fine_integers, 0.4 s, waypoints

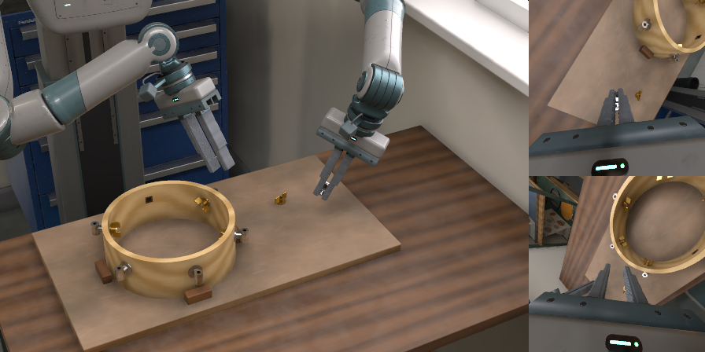R 599 108 192, 41 30 -86, -76 -41 -50, 32. L 654 306 110, -17 -32 -93, -66 -66 35, 7. Camera 1919 -360 1152, -75 32 -58, 39 92 1
59881,10787,19161,-22818,13288,-2915,3193,65418,30574,10993,25711,-10345,-560,733

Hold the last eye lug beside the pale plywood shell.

56008,18370,21161,-21440,12880,-5349,3193,62210,21617,16493,24266,-7079,-6275,0
